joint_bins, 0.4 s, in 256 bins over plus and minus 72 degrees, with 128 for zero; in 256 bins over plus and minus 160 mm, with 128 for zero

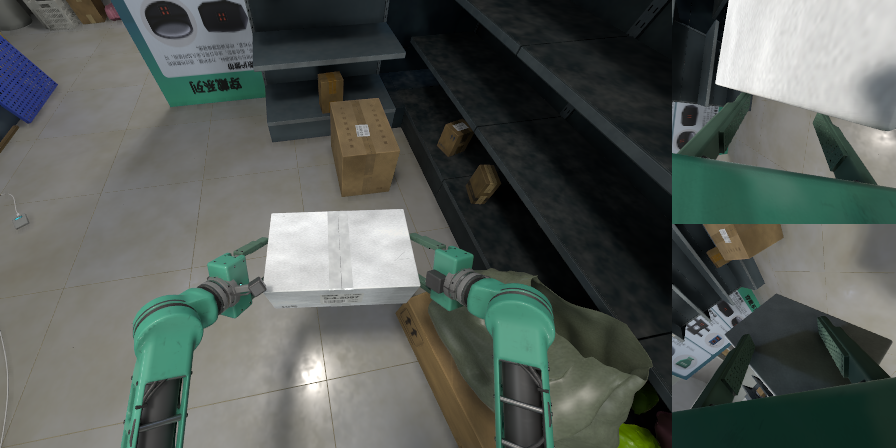R joints 7 -40 61 88 54 -77 90, 523 -179 672, 69 41 -59, -64 -3 -77, 85. L joints 2 -51 71 85 47 -68 93, 513 162 671, 72 -37 -59, -64 -2 -77, 85. Torso joints 11. Base. Head 0 58. Camera 269 0 1220, 53 0 -85, 0 -100 0

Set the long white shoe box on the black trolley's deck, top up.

128 129 128 128 128 128 128 208 128 129 128 127 128 128 128 208 128 26 124 128 128 128
